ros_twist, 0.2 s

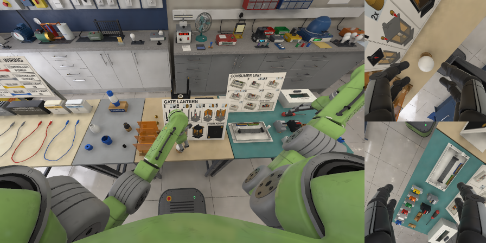R 400 -605 315, 0 0 -100, 86 51 0, 126, tips 18 -74 147, 18 74 147, -18 74 147, -18 -74 147. L 404 3 114, 0 0 -100, -83 -56 0, 65, tips 18 40 147, 18 -41 147, -18 -41 146, -18 40 147. Base. Head -2 56. Camera 102 -5 801, 56 -2 -83, -4 -100 0

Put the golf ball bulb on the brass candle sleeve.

right_twist: {linear: {x: 0.003, y: -0.001, z: -0.002}, angular: {x: 0.00, y: 0.00, z: 0.00}}
right_gripper: {position: 0.126}
right_thumb: {thumb_x: 0.000, thumb_y: 0.000, thumb_z: 0.000}
right_index: {index_x: 0.000, index_y: 0.000, index_z: 0.000}
right_middle: {middle_x: 0.000, middle_y: 0.000, middle_z: 0.000}
right_ring: {ring_x: 0.000, ring_y: 0.000, ring_z: 0.000}
left_twist: {linear: {x: 0.000, y: -0.002, z: -0.008}, angular: {x: 0.00, y: 0.00, z: 0.00}}
left_gripper: {position: 0.065}
left_thumb: {thumb_x: 0.000, thumb_y: 0.000, thumb_z: 0.000}
left_index: {index_x: 0.000, index_y: 0.000, index_z: 0.000}
left_middle: {middle_x: 0.000, middle_y: 0.000, middle_z: 0.000}
left_ring: {ring_x: 0.000, ring_y: 0.000, ring_z: 0.000}
cmd_vel: {linear: {x: 0.000, y: 0.000}, angular: {z: 0.00}}
head: {pan: 0.00, tilt: 0.00}
